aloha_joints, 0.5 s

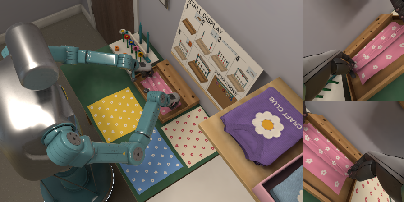R joints 47 14 -48 76 13 -67 43, 604 -113 54, 2 0 -100, 100 1 2, 0, tips 13 44 124, 22 48 125, 4 44 123. L joints 46 17 -51 81 12 -69 48, 583 113 48, 1 0 -100, -100 -1 -1, 0, tips 19 -73 111, 22 -77 126, 5 -41 119. Torso joints 314. Base. Camera 101 -702 1399, 28 43 -86, 85 -52 2
[0.804, 0.299, -0.896, 1.418, 0.216, -1.212, 0.839, 0.00, 0.019, -0.073, 0.111, 0.022, -0.077, 0.126, 0.005, -0.041, 0.119, 0.828, 0.250, -0.837, 1.325, 0.222, -1.175, 0.751, 0.00, 0.013, 0.044, 0.124, 0.022, 0.048, 0.125, 0.004, 0.044, 0.123, 0.314, 0.000, 0.000, 0.000]

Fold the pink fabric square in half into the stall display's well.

[0.796, 0.303, -0.895, 1.425, 0.218, -1.213, 0.840, 0.00, 0.020, -0.080, 0.106, 0.021, -0.071, 0.126, 0.005, -0.040, 0.119, 0.823, 0.251, -0.837, 1.330, 0.227, -1.182, 0.751, 0.00, 0.020, 0.079, 0.104, 0.018, 0.024, 0.111, 0.005, 0.035, 0.118, 0.314, 0.000, 0.000, 0.000]
